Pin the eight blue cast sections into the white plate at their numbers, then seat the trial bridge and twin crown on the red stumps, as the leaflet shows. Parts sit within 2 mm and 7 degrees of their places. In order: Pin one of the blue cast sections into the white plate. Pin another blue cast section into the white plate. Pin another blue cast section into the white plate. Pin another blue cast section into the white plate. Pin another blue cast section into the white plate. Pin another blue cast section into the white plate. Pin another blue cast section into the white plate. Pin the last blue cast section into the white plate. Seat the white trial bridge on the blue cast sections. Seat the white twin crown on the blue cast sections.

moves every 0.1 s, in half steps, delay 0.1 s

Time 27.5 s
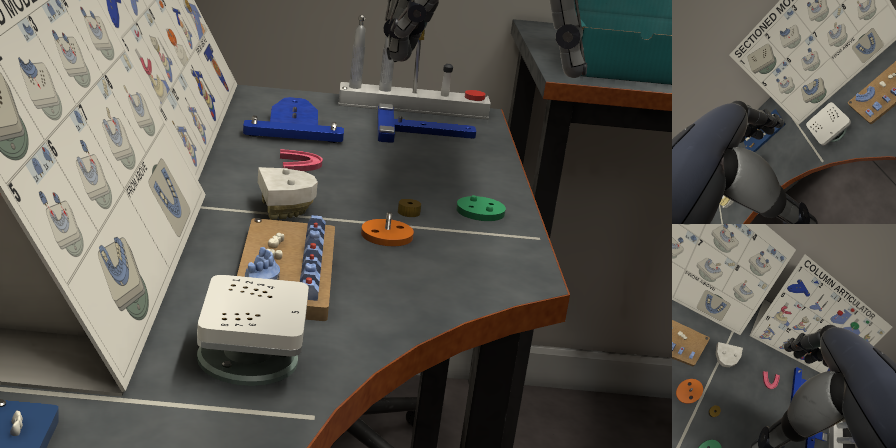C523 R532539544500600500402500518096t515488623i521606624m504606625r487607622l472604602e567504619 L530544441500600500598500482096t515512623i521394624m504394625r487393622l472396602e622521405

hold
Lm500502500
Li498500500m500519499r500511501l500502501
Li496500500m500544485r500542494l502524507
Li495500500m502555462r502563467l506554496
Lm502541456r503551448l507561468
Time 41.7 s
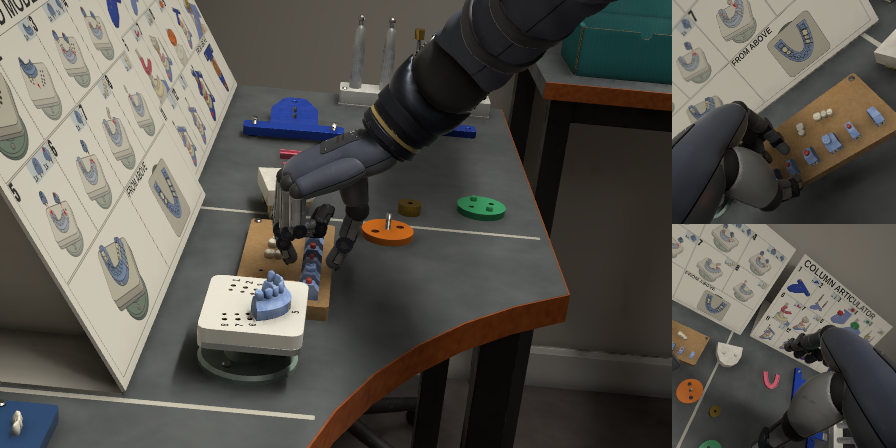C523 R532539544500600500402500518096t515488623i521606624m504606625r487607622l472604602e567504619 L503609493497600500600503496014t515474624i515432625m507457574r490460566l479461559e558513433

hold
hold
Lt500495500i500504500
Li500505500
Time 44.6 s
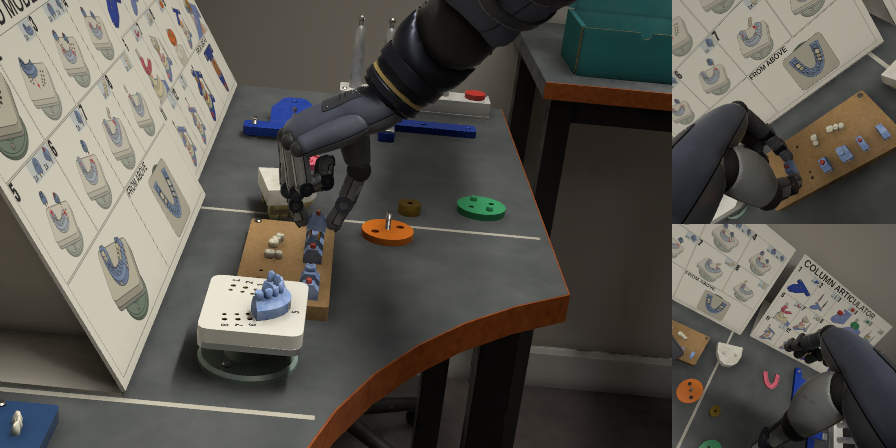C523 R532539544500600500402500518096t515488623i521606624m504606625r487607622l472604602e567504619 L503598493498600500600502496007t515471624i516442626m507455565r490459558l478459552e562507432

hold
L497480497498488499500e503480511
L495462490499476497500e510468516
L489458476501462498500
L485470460501454498500
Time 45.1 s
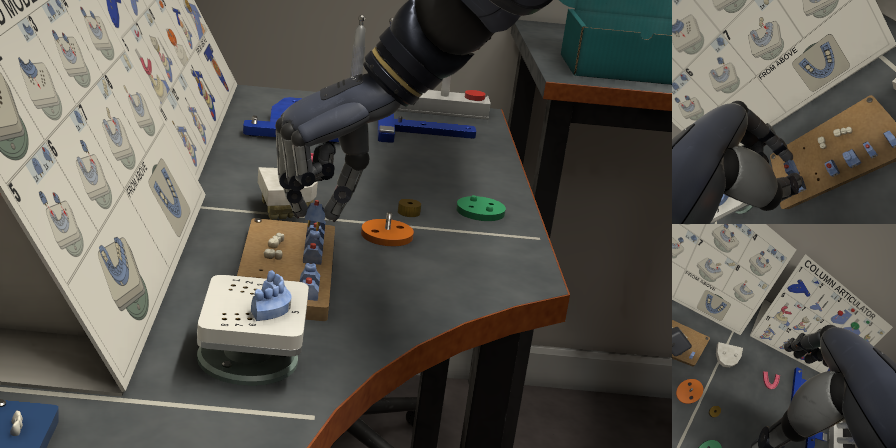C523 R532539544500600500402500518096t515488623i521606624m504606625r487607622l472604602e567504619 L502595492498600500600502504007t515471624i516442626m507455565r490459558l478459552e563504434

L479484452499448496500e496494507
L478494449499448496500e490512499
L479500452501448496500e487516500
L481500452501448496500e487508508
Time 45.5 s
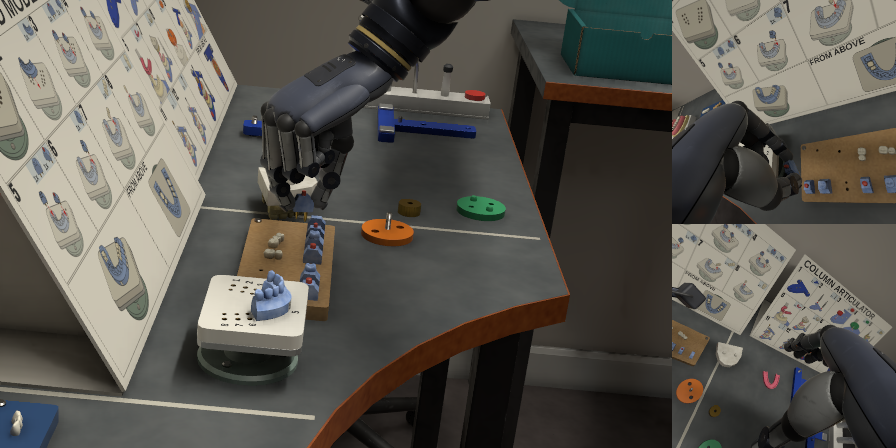C523 R532539544500600500402500518096t515488623i521606624m504606625r487607622l472604602e567504619 L499590483501600500592499540007t515471624i516442625m507455565r490459558l478459552e563503435

L481500452501446496500
L482500450501446498500
L479500445501448498500
L479502445501450498500
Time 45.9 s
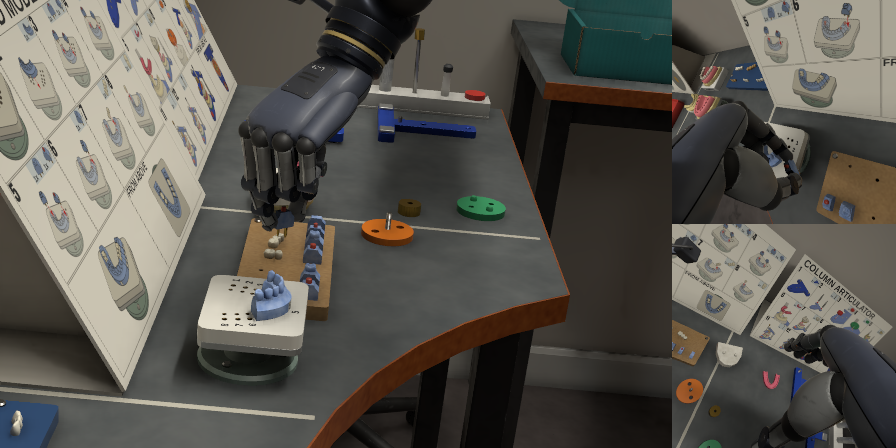C523 R532539544500600500402500518096t515488623i521606624m504606625r487607622l472604602e567504619 L495590472503600502569496572007t515471624i516442625m507455565r490459558l478459552e560504436

L484510451501458498500
L492516460501470498500
L500522475501482498500t501492498i501507498r500499500
L505524489
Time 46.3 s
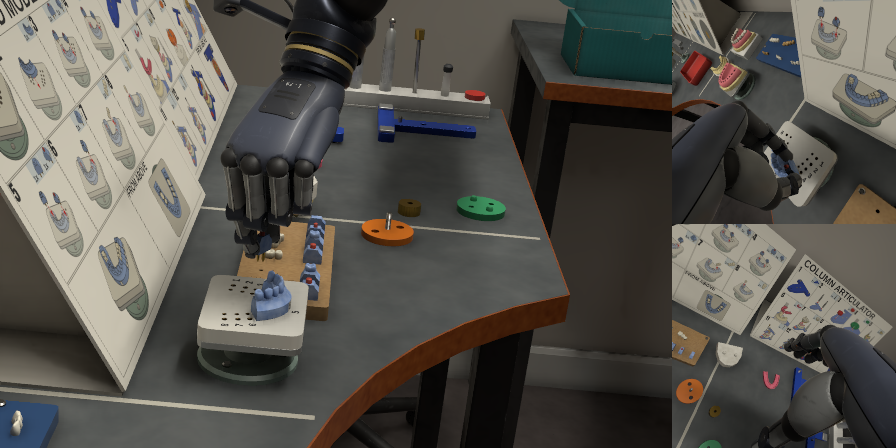C523 R532539544500600500402500518096t515488623i521606624m504606625r487607622l472604602e567504619 L491592462503600505544495589007t515471624i516442625m507455565r490459558l478459552e558506438

L505520497
L504514499
hold
hold
